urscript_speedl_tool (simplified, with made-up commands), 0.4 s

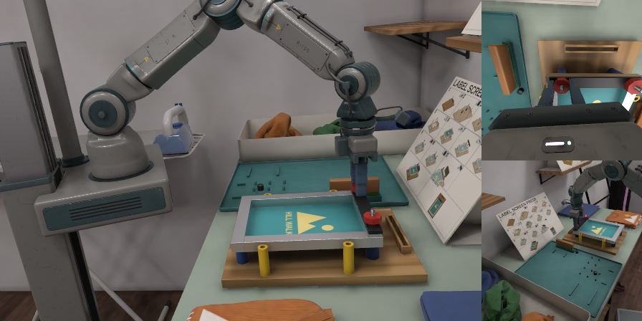R 217 353 804, 0 100 0, -1 0 -100, 29. Base. Camera 1256, -3 32 95, 99 10 0

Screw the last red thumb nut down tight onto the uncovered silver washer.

speedl(in_tool([0.000, 0.002, 0.000, 0.00, 0.00, 1.06]), a=5)
rq_move(255)
set_base([0.000, 0.000, 0.000])
